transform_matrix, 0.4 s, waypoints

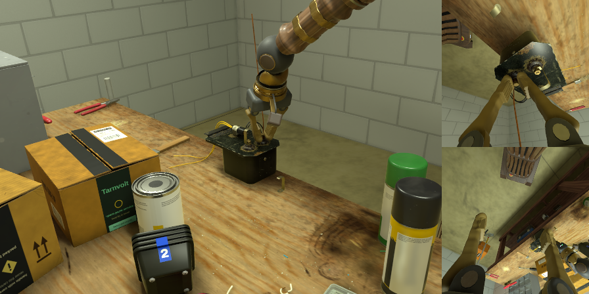R 363 21 379, 0 0 -100, 0 100 0, 100. L 565 303 103, 21 -29 -93, 78 62 -1, 9. Camera 322 1119 468, 36 -83 -42, -93 -37 -6
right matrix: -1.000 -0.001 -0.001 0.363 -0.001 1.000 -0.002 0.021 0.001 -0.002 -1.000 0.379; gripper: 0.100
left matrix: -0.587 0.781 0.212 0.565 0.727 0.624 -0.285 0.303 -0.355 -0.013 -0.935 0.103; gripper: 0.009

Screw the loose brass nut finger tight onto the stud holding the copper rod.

right matrix: -1.000 -0.001 0.000 0.363 -0.001 1.000 -0.002 0.021 0.000 -0.002 -1.000 0.379
left matrix: -0.577 0.788 0.214 0.566 0.735 0.616 -0.286 0.307 -0.357 -0.007 -0.934 0.103; gripper: 0.008
